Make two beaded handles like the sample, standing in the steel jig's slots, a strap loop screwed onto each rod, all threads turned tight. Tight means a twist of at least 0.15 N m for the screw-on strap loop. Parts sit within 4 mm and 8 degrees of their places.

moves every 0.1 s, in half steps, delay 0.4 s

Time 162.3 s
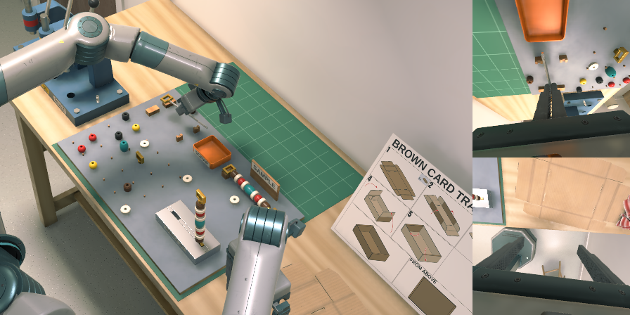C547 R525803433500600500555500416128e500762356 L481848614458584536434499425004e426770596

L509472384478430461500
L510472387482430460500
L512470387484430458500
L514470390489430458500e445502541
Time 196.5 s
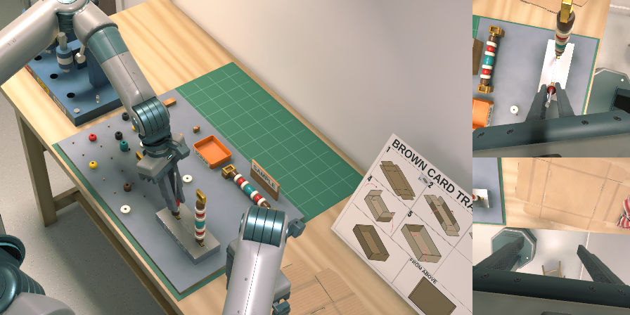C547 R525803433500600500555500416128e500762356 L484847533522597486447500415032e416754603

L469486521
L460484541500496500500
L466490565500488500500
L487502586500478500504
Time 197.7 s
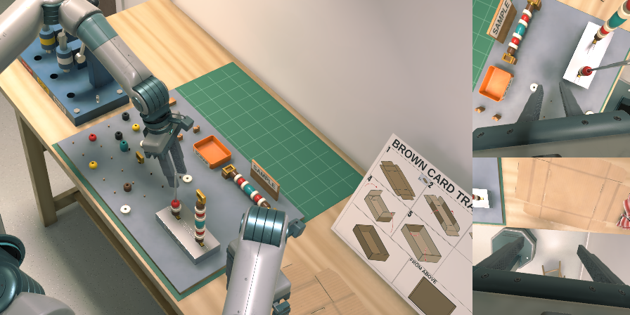C547 R525803433500600500555500416128e500762356 L486852562524597493474500403039e403757612

hold
hold
hold
L500530500
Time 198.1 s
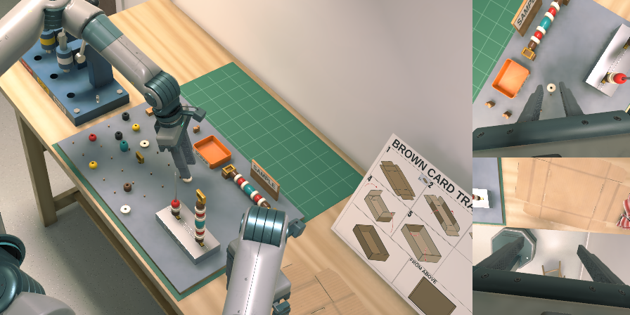C547 R525803433500600500555500416128e500762356 L489854568525597495479500402039e403760613

L500556500
L498564499e516536496
L498548499498500499500
hold
L496508499
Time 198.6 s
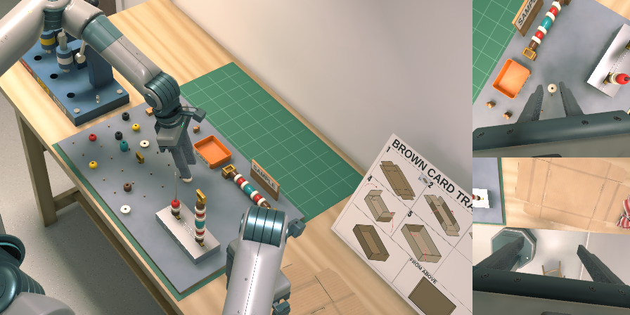C547 R525803433500600500555500416128e500762356 L490859568525597495479501402039e404762613

hold
hold
L498500501500500500461
hold
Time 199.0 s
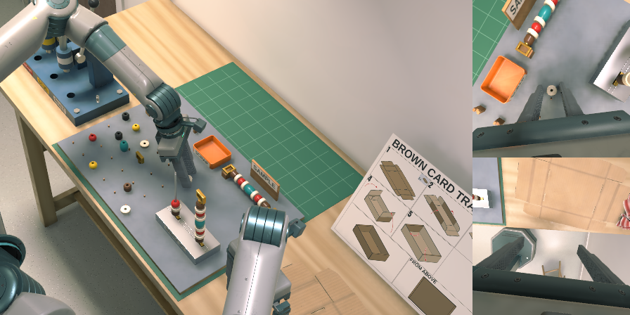C547 R525803433500600500555500416128e500762356 L490864568525597494479500402039e405765612

hold
hold
L498492499
L498464499
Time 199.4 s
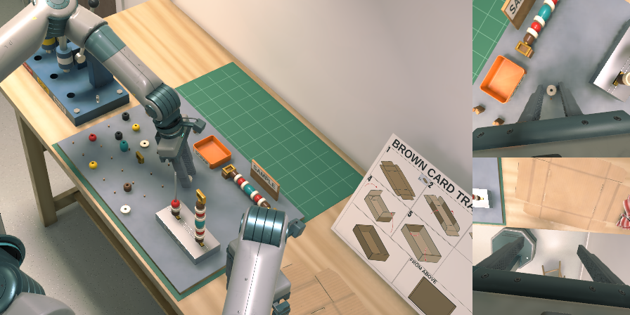C547 R525803433500600500555500416128e500762356 L490864568525597494479500402024e405765612

L498430499
L497394495
L494370490e485430496
L491360479e486420490
L491356466e490414483
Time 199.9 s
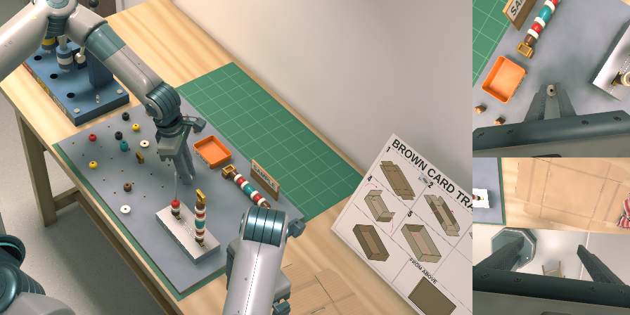C547 R526803433500600500555500416128e500762356 L490860568525597494479500402024e404763613

L488366445
L487374426
L482394406
L479412388
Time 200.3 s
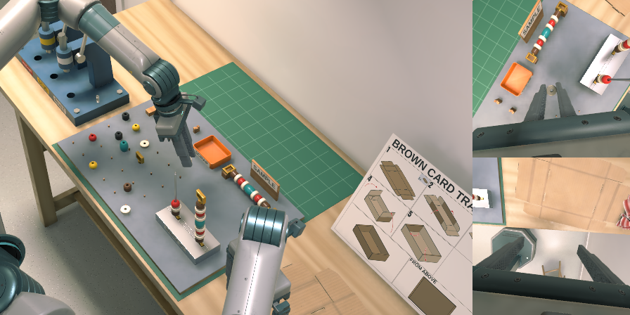C547 R525803433500600500555500416128e500762356 L489838566526596494479500402024e401750612

L477432382
L477448386
L481472410
L486496438e530482467
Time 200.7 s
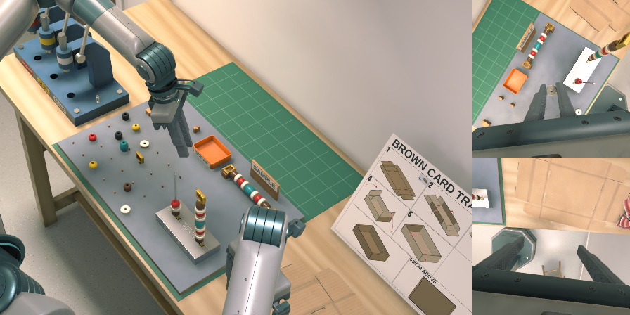C547 R525803433500600500555500416128e500762356 L487819552526597495479500402024e403738606

L491506466
hold
hold
hold
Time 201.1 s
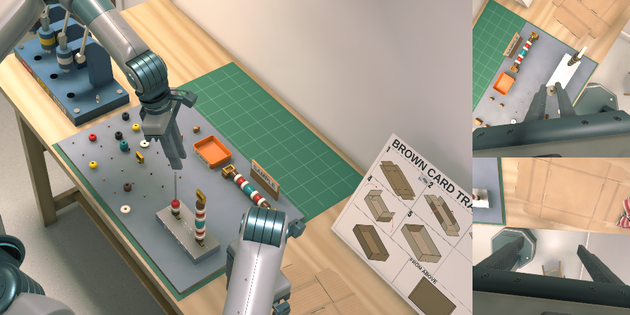C547 R525803433500600500555500416128e501762356 L484814535525597495479500402024e409731599

hold
L498500499
L498504499
L496508499
L496512501
L496512501
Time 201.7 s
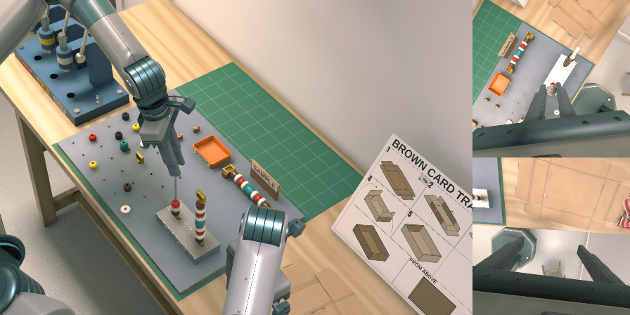C547 R525803433500600500555500416128e500762356 L484814533525597494479500402024e410731598

L496512501
L498508501
hold
hold
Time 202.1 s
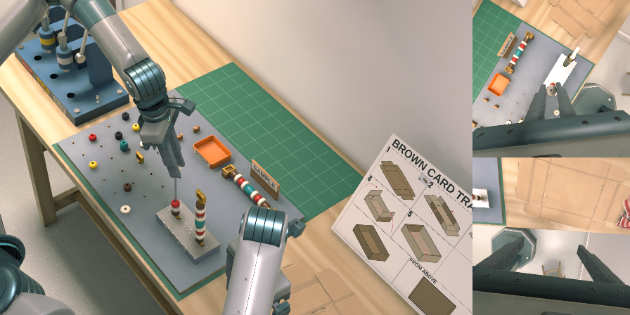C547 R525803433500600500555500416128e500762356 L484816533525597494479500402024e410732598

hold
L496532499
L496566499
L496602501
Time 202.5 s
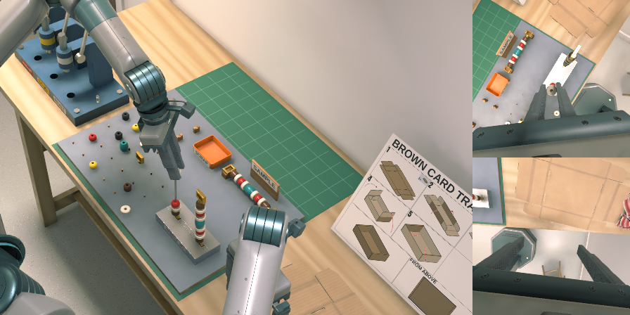C547 R525803433500600500555500416128e500762356 L484818533525597494479500402024e411732598

L498614501e532562503
L498606501
L496586499
L496554499
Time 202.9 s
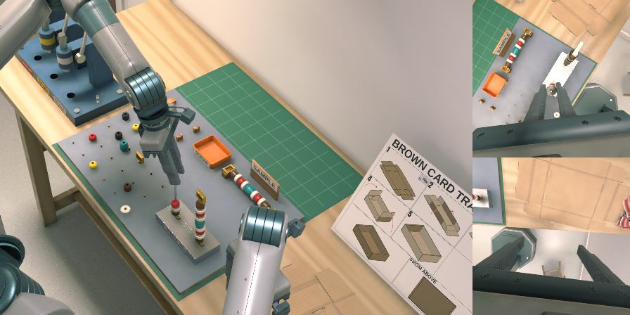C547 R525803433500600500555500416128e500762356 L484826533525597495479500402024e413737599

hold
hold
hold
hold
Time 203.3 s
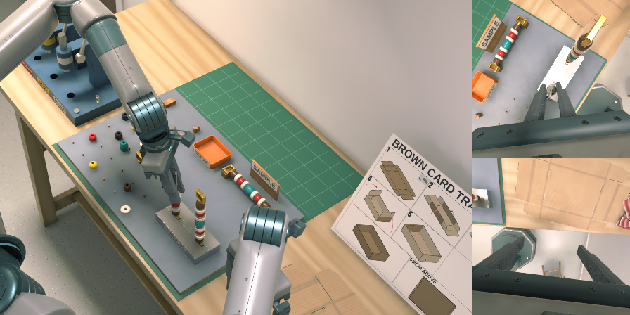C547 R525803433500600500555500416128e500762356 L484842533525597494479500402024e417746599

L498500501500498500513
hold
hold
hold
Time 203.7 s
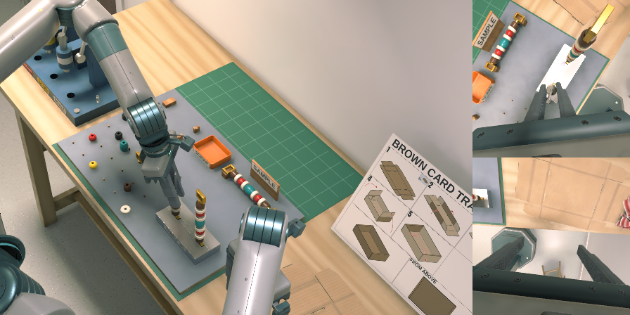C547 R525803433500600500555500416128e500762356 L484843533525597494479500402026e417746599

L491496502
L473490507
L448482517
L429482539
L419490561e420492557
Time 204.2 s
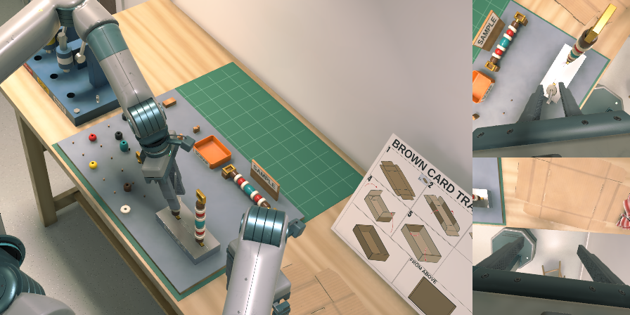C547 R525803433500600500555500416128e500762356 L484843533525597495480500402037e417746599

L418502585e406502563
L425512600e397512567
L432520610e390522567
L438524614e387528562
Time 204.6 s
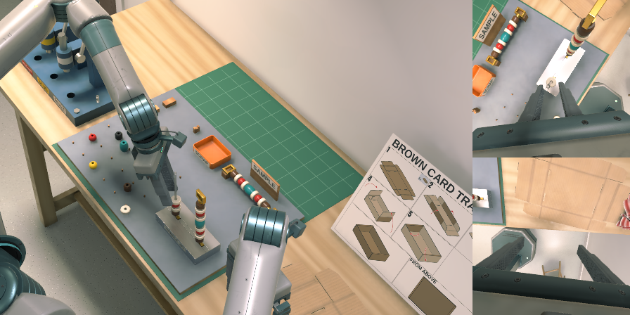C547 R525803433500600500555500416128e501762356 L475841538526597495480500402037e409745605

L439526616e388530554
L441526617e385532549
L441526617e387532542
L443528617e389534536
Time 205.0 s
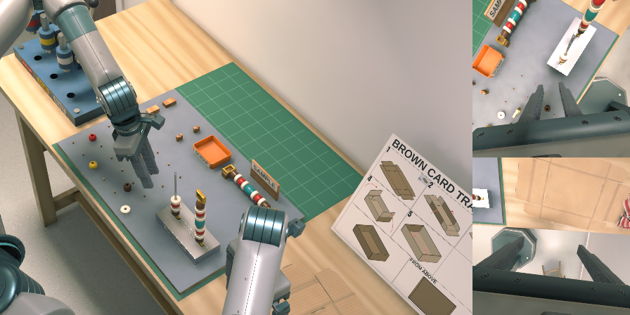C547 R525803433500600500555500416128e500762356 L465843553526596494480500402037e391747616

L442528615e393534529
L445526609e396532523
L453522595
L463516575
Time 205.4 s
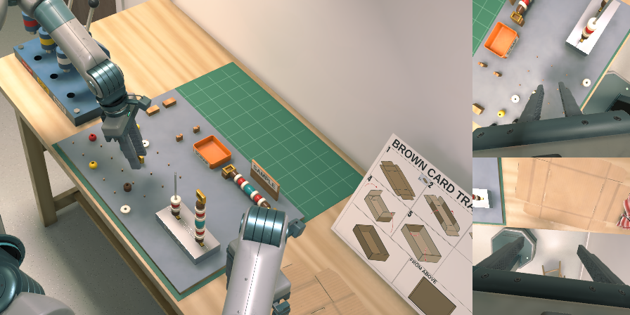C547 R525803433500600500555500416128e500762356 L455847572526597494479500402037e371752623

L475510547e459526507
Le482518503
hold
hold
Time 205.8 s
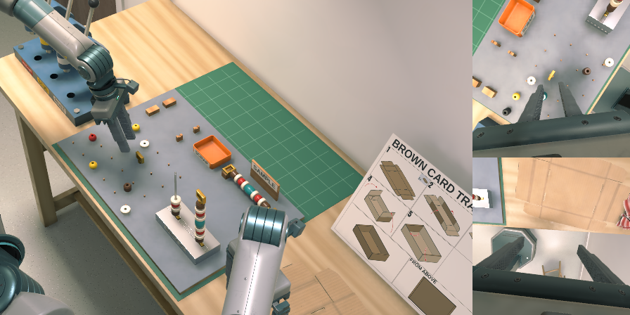C547 R525803433500600500555500416128e500762356 L447852589526596494479499402037e356757627

hold
hold
hold
L501498498
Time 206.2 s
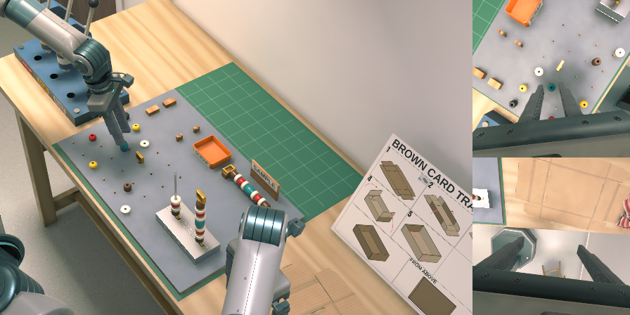C547 R525803433500600500555500416128e500762356 L445853594525597495480500402037e353760627

hold
hold
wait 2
L500528500
L502554499
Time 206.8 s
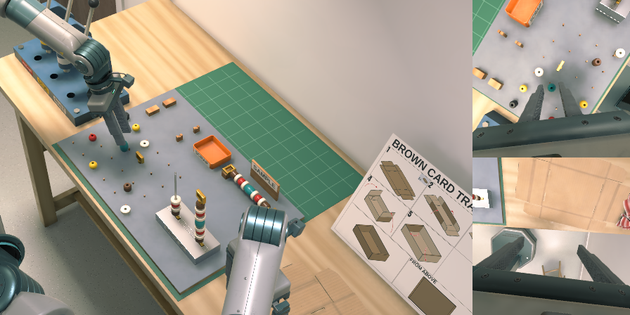C547 R525803433500600500555500416128e500762356 L445853594525597495480500402037e353760627

L501562498
L500546500
L498524499
hold
hold
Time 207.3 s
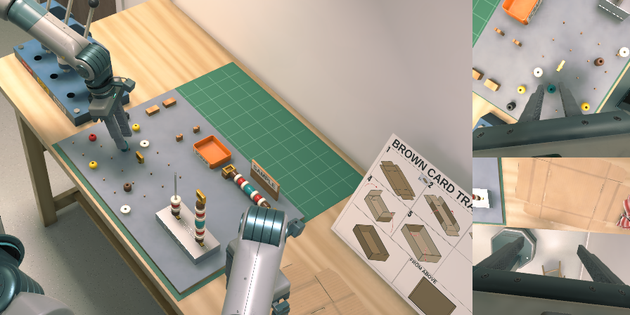C547 R525803433500600500555500416128e500762356 L446860593525597495480500402037e355763627

hold
L498500499500500500463
hold
L498498499
